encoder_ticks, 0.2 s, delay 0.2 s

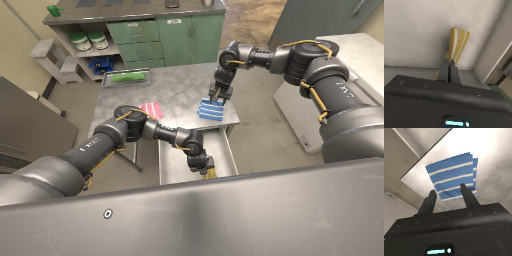R joints 83 23 -101 77 -72 -8 -15, 599 -209 944, 10 0 -100, 36 93 4, 59. L joints 60 -9 -115 93 -57 -34 8, 278 -99 800, 1 -23 -97, 4 -97 23, 4. Torso joints 855. Base. Head -7 60. Camera 116 -8 1534, 49 -6 -87, -12 -99 0
2990,2312,902,2926,1229,1958,1880,59,2725,1947,744,3111,1402,1660,2136,4,855,0,0,2048,1969,2733

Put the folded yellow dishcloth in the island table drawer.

2990,2312,902,2926,1229,1958,1880,59,2696,2036,710,3142,1540,1631,2014,4,855,0,0,2048,1969,2733
